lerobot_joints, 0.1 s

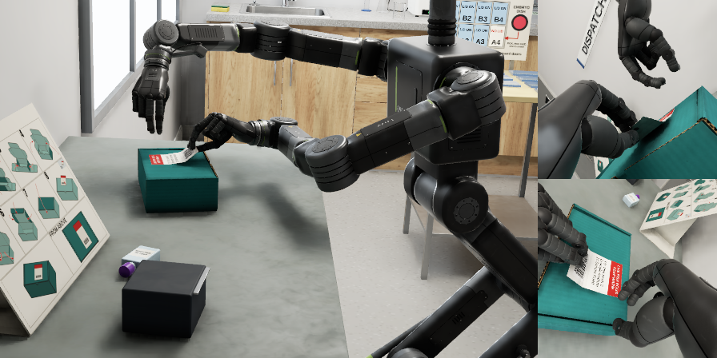R joints 101 24 -96 44 126 -71 -56, 650 -160 988, 0 -1 -100, 33 94 -1, 24, tips 15 27 124, 24 66 125, 6 66 125, -10 40 66, -21 40 60. L joints 69 -4 -90 84 -30 -99 82, 573 -87 957, 81 25 -53, -55 1 -84, 0, tips 14 -40 124, 23 -51 125, 7 -51 126, -10 -43 56, -22 -42 51. Torso joints 254. Base. Camera 893 1793 1490, -25 -92 -30, -97 24 4
{"right_j1.pos": 101.5, "right_j2.pos": 24.5, "right_j3.pos": -95.7, "right_j4.pos": 43.8, "right_j5.pos": 126.1, "right_j6.pos": -70.7, "right_j7.pos": -55.8, "right_grip.pos": 25, "right_thumb_x.pos": 14.6, "right_thumb_y.pos": 27.0, "right_thumb_z.pos": 124.4, "right_index_x.pos": 23.6, "right_index_y.pos": 65.8, "right_index_z.pos": 125.2, "right_middle_x.pos": 6.4, "right_middle_y.pos": 66.1, "right_middle_z.pos": 124.8, "right_ring_x.pos": -9.8, "right_ring_y.pos": 40.3, "right_ring_z.pos": 66.1, "right_little_x.pos": -21.3, "right_little_y.pos": 39.5, "right_little_z.pos": 60.0, "left_j1.pos": 68.5, "left_j2.pos": -3.5, "left_j3.pos": -90.0, "left_j4.pos": 84.5, "left_j5.pos": -30.4, "left_j6.pos": -99.4, "left_j7.pos": 81.9, "left_grip.pos": 0, "left_thumb_x.pos": 14.4, "left_thumb_y.pos": -40.4, "left_thumb_z.pos": 123.9, "left_index_x.pos": 23.3, "left_index_y.pos": -51.3, "left_index_z.pos": 124.5, "left_middle_x.pos": 6.8, "left_middle_y.pos": -51.4, "left_middle_z.pos": 125.7, "left_ring_x.pos": -10.4, "left_ring_y.pos": -42.7, "left_ring_z.pos": 55.9, "left_little_x.pos": -21.9, "left_little_y.pos": -41.8, "left_little_z.pos": 50.8, "t1.pos": 253.8, "forward.pos": 0.0, "left.pos": 0.0, "turn_left.pos": 0.0}

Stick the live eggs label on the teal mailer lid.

{"right_j1.pos": 100.8, "right_j2.pos": 20.3, "right_j3.pos": -95.0, "right_j4.pos": 41.9, "right_j5.pos": 124.9, "right_j6.pos": -69.3, "right_j7.pos": -53.8, "right_grip.pos": 25, "right_thumb_x.pos": 14.4, "right_thumb_y.pos": 26.9, "right_thumb_z.pos": 124.0, "right_index_x.pos": 23.6, "right_index_y.pos": 66.0, "right_index_z.pos": 125.2, "right_middle_x.pos": 6.5, "right_middle_y.pos": 66.3, "right_middle_z.pos": 124.9, "right_ring_x.pos": -10.2, "right_ring_y.pos": 40.3, "right_ring_z.pos": 66.0, "right_little_x.pos": -21.0, "right_little_y.pos": 39.5, "right_little_z.pos": 60.1, "left_j1.pos": 68.5, "left_j2.pos": -3.5, "left_j3.pos": -90.0, "left_j4.pos": 84.5, "left_j5.pos": -30.3, "left_j6.pos": -99.4, "left_j7.pos": 81.9, "left_grip.pos": 0, "left_thumb_x.pos": 14.1, "left_thumb_y.pos": -50.2, "left_thumb_z.pos": 120.6, "left_index_x.pos": 22.1, "left_index_y.pos": -46.1, "left_index_z.pos": 122.4, "left_middle_x.pos": 6.0, "left_middle_y.pos": -45.3, "left_middle_z.pos": 122.4, "left_ring_x.pos": -10.6, "left_ring_y.pos": -43.0, "left_ring_z.pos": 55.7, "left_little_x.pos": -21.1, "left_little_y.pos": -41.0, "left_little_z.pos": 51.4, "t1.pos": 253.8, "forward.pos": 0.0, "left.pos": 0.0, "turn_left.pos": 0.0}
